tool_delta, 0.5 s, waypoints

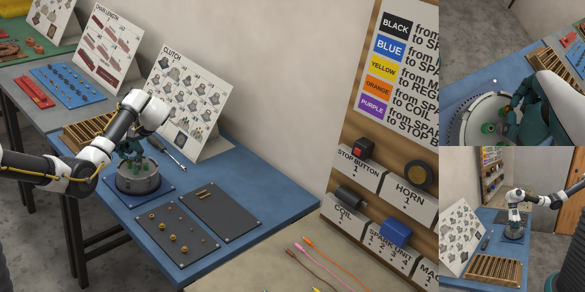R -221 902 1199, 6 100 -3, -89 7 46, 0, tips 17 35 106, 19 56 107, 7 43 71, -10 40 63, -21 39 57. Base. Camera 1852, 4 57 82, 100 -7 0

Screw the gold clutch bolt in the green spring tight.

R502497501501509627499t502511495i501491497m500500495r500500496l500501496 B500500500
